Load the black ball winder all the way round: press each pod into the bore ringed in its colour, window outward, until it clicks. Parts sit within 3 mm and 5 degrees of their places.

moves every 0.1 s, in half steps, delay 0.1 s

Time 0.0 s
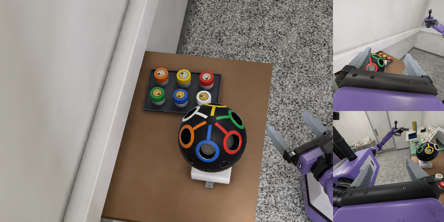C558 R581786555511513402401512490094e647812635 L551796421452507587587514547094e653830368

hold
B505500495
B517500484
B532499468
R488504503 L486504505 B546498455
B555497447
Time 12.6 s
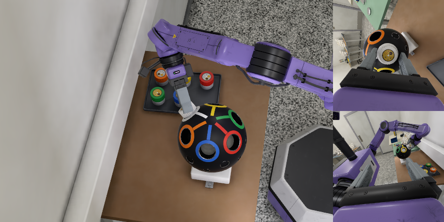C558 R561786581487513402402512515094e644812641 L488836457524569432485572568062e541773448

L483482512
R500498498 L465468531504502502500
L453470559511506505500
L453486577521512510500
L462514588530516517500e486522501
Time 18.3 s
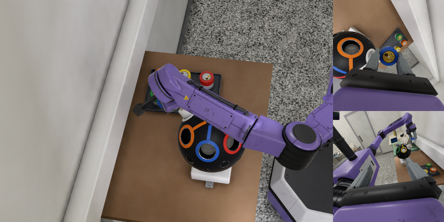C558 R561786580487513402402512515094e644812641 L476821452492591540456461581046e557791397

L542470364524476482500
L548484363524476482500
L558500368524478482500
L567520375524478482500
L575542393525478484500
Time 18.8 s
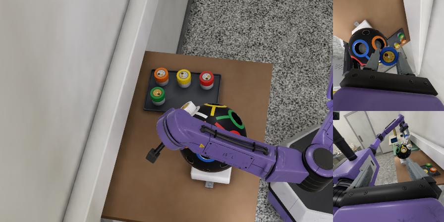C558 R561786580487513402402512515094e644812641 L485816426494584554439454565046e568802387

L577564417521480484500
L570576451515486489500
L555574487509492491500
L537556511
L520536516
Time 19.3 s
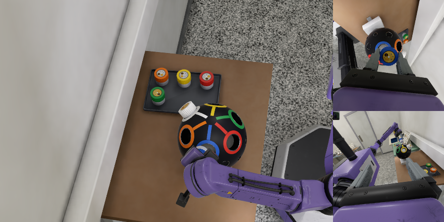C558 R561786580487514402402512515094e644812641 L498828413494578563429452552046e579819381

hold
hold
hold
hold
hold
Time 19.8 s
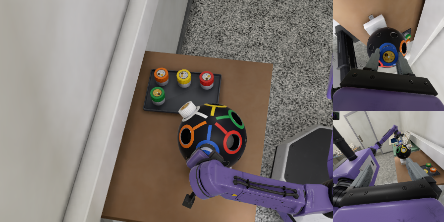C558 R561786580487513402402512515094e644812641 L500831415495577563429453552046e581821381

hold
L503506510
L506514520
L509522527
L509526531
L507526533
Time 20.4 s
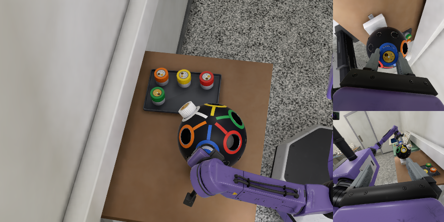C558 R561786580487513402402512515094e644812641 L501834418495577563429453552046e582823381

L507528533
L505528532
L505526528
L502522522500498500500
hold
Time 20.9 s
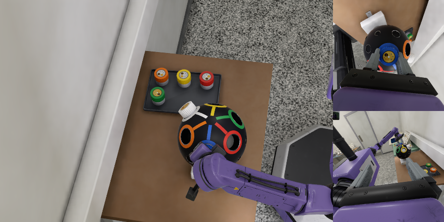C558 R561785580487514402402512515094e644812641 L501837423493577563429452551046e583825381

L503516514
L501508506500502498500
R499502506 L500502498
L499496492
L499494490
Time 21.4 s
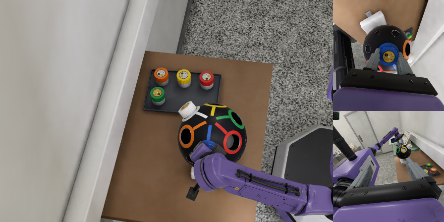C558 R561786580487513402402512515094e644812641 L501837423493577563429452551046e583825381

hold
hold
hold
R498500496 L499494490500500500500
hold
hold
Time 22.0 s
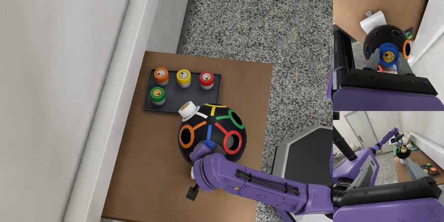C558 R561786581487513402402512515094e644812641 L501837423494577563429452551046e583825381

L499494490500500500516
hold
R502498496
hold
L498496500
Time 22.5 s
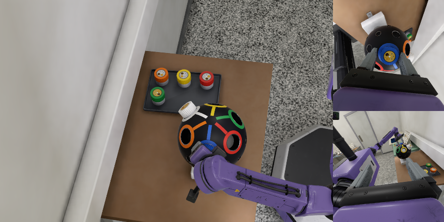C558 R560786580487514402402512515094e644812641 L502837421494577564429452551062e583825381

L494480482
L487460465498502500500
L471438472496506502500
L456422500495512507500
L444416543489520513500
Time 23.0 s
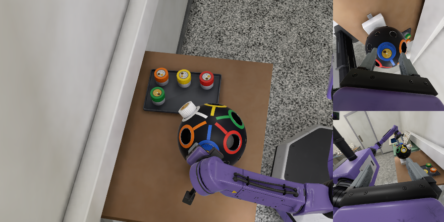C558 R561786580487514402402512515094e644812641 L498829417495578563430452554062e579818381

L437420578484528518500
L437434604480534522500
L441450620478536524500
L448474631480538524500
R500500500 L454494639480538524500
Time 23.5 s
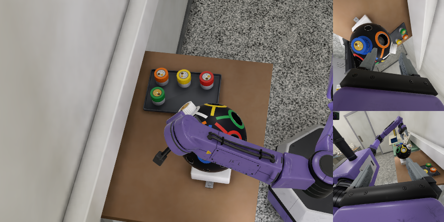C558 R561786580487513402402512515094e644812641 L486816436497585553451452573062e565798389

L465516642480538524500
L473534643478540526500
L483550640478540526500
L491562637480540526500e452486549
L498572633480540526500
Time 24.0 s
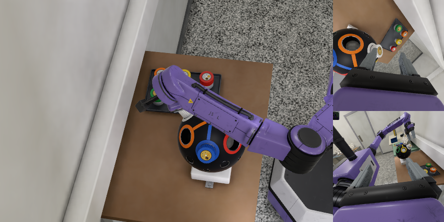C558 R561786580487513402402512515094e644812641 L480822463496591541480459589062e555789400

L502582628480538526500
L505588624480538526500
L509594620480540524500
L511598616480540524500
L512600613480540524500
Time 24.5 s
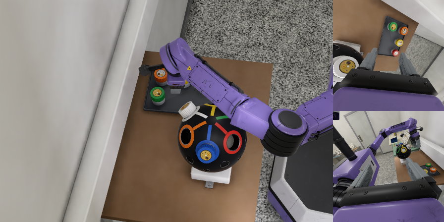C558 R561786580487513402402512515094e644812641 L481839487491595530510471595062e545788411

L514604609480540526500e452512571
L516606609480540526500e453516577
L516608607480540526500e454520585
L514608605480540526500e456522592
L511610599482536524500e459526598
